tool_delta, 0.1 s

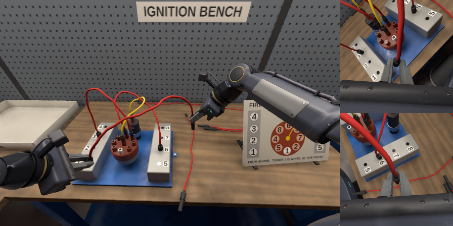R 92 338 421, -52 82 22, 41 1 91, 13. L -246 361 245, 25 75 62, 59 39 -71, 14. Base. Camera 1434, 0 60 80, 100 0 0

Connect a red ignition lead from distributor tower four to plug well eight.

R540520523499507498487 L512454510495506484486 B500500500
